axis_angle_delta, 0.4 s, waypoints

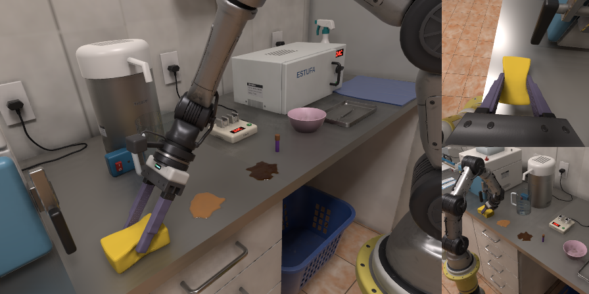R 358 258 27, -1 65 -76, 100 1 -1, 45. Camera -38 365 374, 70 -55 -45, -65 -76 -8

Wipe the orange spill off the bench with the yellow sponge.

position: 0.0 -1.5 1.7; rotation: -0.05 -0.07 -1.00 5.2; gripper: 4.4
